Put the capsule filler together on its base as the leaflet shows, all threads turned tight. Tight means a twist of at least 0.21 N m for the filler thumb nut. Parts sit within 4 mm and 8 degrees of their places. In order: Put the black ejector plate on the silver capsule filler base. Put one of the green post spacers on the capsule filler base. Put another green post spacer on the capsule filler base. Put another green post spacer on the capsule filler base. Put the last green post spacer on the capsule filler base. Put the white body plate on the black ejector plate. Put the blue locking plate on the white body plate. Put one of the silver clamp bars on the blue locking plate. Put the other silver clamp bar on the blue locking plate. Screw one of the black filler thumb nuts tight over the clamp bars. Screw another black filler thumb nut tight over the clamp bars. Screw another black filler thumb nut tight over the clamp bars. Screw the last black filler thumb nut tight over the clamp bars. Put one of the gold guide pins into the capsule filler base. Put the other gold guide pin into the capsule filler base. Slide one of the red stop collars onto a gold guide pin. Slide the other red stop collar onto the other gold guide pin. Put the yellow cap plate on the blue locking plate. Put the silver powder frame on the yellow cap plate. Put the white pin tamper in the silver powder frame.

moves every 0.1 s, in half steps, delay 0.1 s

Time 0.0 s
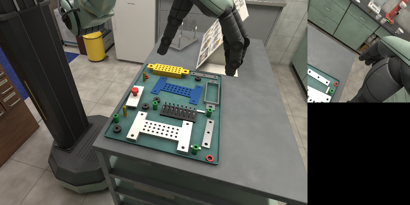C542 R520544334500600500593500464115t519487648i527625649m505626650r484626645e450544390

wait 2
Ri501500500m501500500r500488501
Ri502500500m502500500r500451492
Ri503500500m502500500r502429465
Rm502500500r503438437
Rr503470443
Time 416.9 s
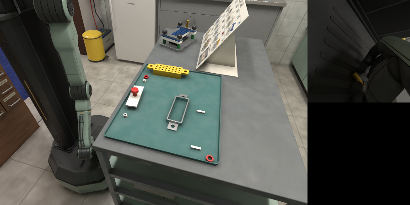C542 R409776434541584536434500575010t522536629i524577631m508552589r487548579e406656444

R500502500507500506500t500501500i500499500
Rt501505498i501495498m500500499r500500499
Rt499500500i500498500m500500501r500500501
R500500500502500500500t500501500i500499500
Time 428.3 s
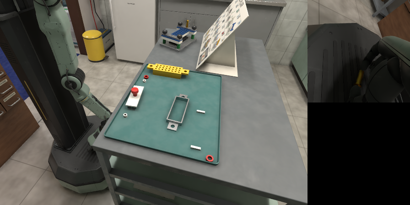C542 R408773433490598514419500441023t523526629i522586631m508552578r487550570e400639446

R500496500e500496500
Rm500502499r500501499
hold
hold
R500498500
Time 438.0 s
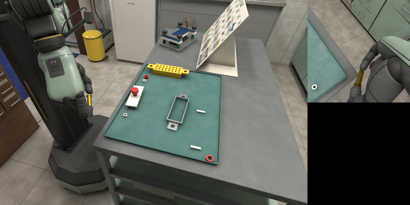C542 R457588348514594532521528407025t522526629i523586630m508554576r487551568e411559432

R555488519492466498500
R554488521492466498500
R555490526490466498500
R557492528490466498500
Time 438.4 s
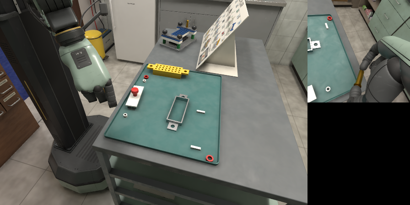C542 R469585352506596528546522414025t522526629i523586630m508554576r487551568e413559430

R556494530492464498500
R556496530492464498500
R556498532492466498500
R555500536492466498500
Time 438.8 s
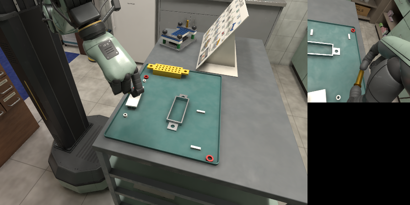C542 R481584358500598522568516428025t522526629i523586630m508554576r487551568e415559430

R554502540493466496500
R552506541493466496500
R551510543493466496500
R552512548493466496500
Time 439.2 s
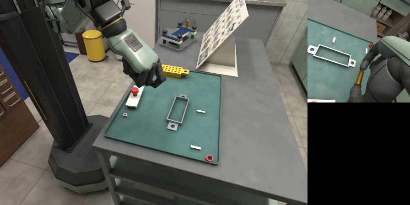C542 R493584366496599515584512447025t522526629i523586630m508554576r487551568e418559431

R551514552493466496500
R550520555493466494500
R548526557495464495500
R545532560495464495500
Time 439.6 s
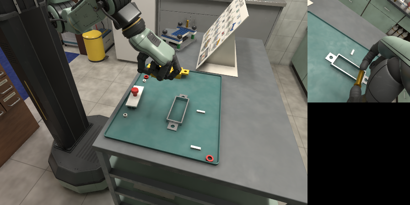C542 R505588377495600508595507471025t522526629i523586630m508554576r487551568e419559433

R544538566495464495500
R536550571495466495500
R527558574496468493500
R515560565498472493500
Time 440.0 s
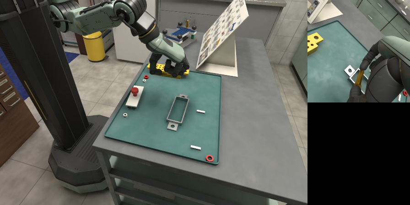C542 R514597391496600502600504498025t522526629i523586630m508554576r487551568e419559436

R504558552499480496500
R497548536499488496500
R494534523501492496500
R495518511
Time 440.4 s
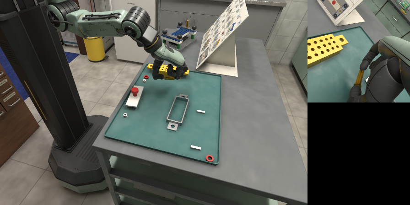C542 R516609403499600500599501514025t522526629i523586630m508554576r487551568e415560440

Rt502509498i501491497
hold
R500500500
Rt500509498i501492497
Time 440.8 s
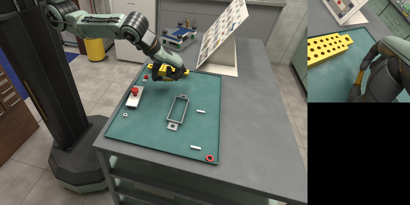C542 R516611404500600500599500516025t524526629i523586630m508554576r487551568e414560440

R500508500t499506498i500495498
R500518500t499504499i500497499
R500522500
R500524500m500499501
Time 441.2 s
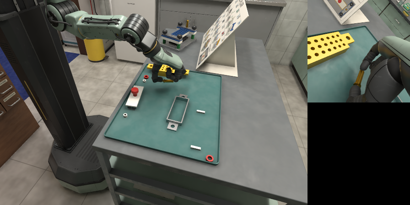C542 R516613404500600501599500516025t523527629i522586630m508554576r487551568e414560440

R500524500
R500522500498500500500
R500518502
R500512502
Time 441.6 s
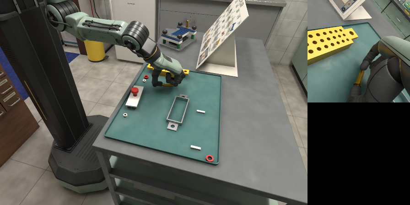C542 R516619404500600500599500516024t523527629i522586630m508553577r487551568e414560440

R500506500
Ri501496499r500500501
Rt500505498i501495498
Rt500506498i501494498m500501499r499500500
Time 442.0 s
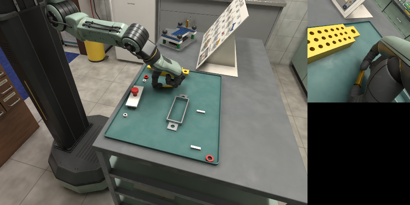C542 R516620404500600500599500516024t523527629i522586630m508553577r487551568e414560441

Rr500500499
Rt500503500i500497500m500500499
Rt500500501i500500501m500499501r501500500
Rt500499500i500501500r500500501
hold
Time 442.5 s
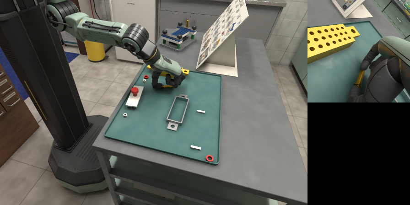C542 R516620404500600500599500516025t523526630i522586630m508554576r487551567e414560441

Rt500499500i500502500
Rt500497500i500503500
hold
hold
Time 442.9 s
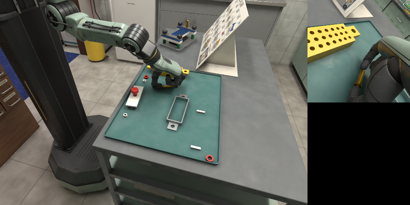C542 R516620404500600500599500516027t523525630i523588630m508553577r486551568e414560441

R500498500m500499505r500498504
Rt499500499m500499508r500497507
Ri499500500m500499509r500497508
R500498500m500500507r500499507
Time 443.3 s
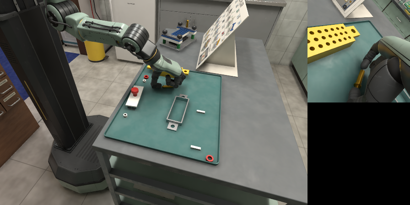C542 R516620404500600500599500516029t523523629i522590630m508552581r486549572e414560441

R500488500m500500505
R500476500
R500470500r500500501
R500468500r500500501
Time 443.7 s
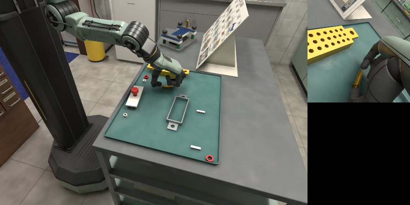C542 R516617404500600500599500516029t522523628i522590630m508552589r486548579e414560441

R500478500
R500492500
hold
hold
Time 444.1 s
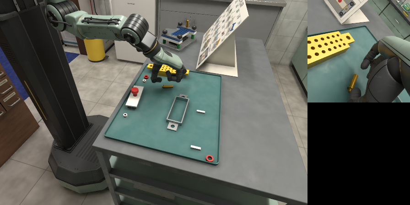C542 R516613404500600500599500516029t522523628i522590630m508552589r486548580e414560441

R500486500500502500500t500502500i500498500
R500476502498506500500t500506500i501494500
R500480502494512501500t500509500i501491500
R500488502494518501500t500511500i501489501
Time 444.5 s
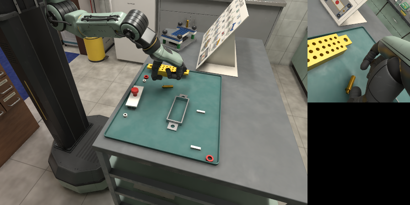C542 R516610404500600499599500512024t522526628i522586630m508552589r486548580e413560441

R500492502492526500500t500509500i501494501
R500494502488530499500t500506500i500496500
R500496502485532501500t500496500i500498499
R501496502487534501500t500500498i501491497m500500498r500500498
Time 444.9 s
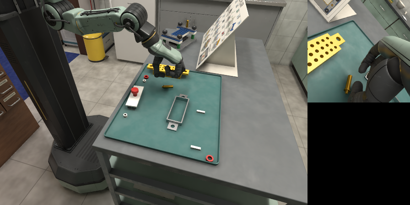C542 R516608404499600491600500492009t522536629i523578631m508552589r486548580e409560444

R501496502487534501500t500496500i500498500m500500501r501500500
R501496502487532503500t500502500r500500501
R501494502488532505500i500501501m500501501r500500501
R502494500488532505500t501508497i501493497m500501497r500500498
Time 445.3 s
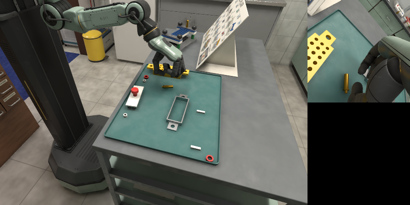C542 R515607405494598483594500467010t522534628i524575630m508552590r487548580e407560445

R502496500488534505500t500501500i500501500m499500500r500500499
R502498500488534507500t500501500i500501500r500500501
R504496501488532507500t500499502i499505502m500500502
R504496501490532508500t500500501r500500501
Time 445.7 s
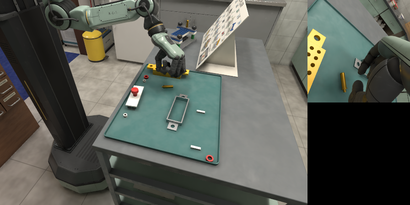C542 R515606404484596477583500444007t522537628i524574630m508552589r487548579e412560445

R504496501490534508500
R502496500491534510500
R504496501491532510500
R504496499493532511500
